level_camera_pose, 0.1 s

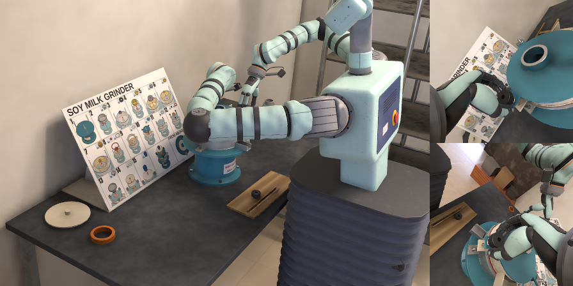R 151 711 1637, 0 100 2, -61 2 -79, 34, tips 13 16 105, 20 62 105, 5 63 105. L -11 712 1550, 1 100 0, 68 -1 -73, 33, tips 12 -17 105, 20 -62 105, 6 -63 105. Base. Camera 978, 2 46 89, 100 -5 0
R538678659500600502439502421034t500500500i500500500m500500500 L497678638501600500568499427033t500500500i500500500m500500500 B500500500

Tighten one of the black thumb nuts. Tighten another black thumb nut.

R538678659500600500483500402024t500506500i500495500m500495500 L497678638501600500594499466024t501495500i500504500m500504500
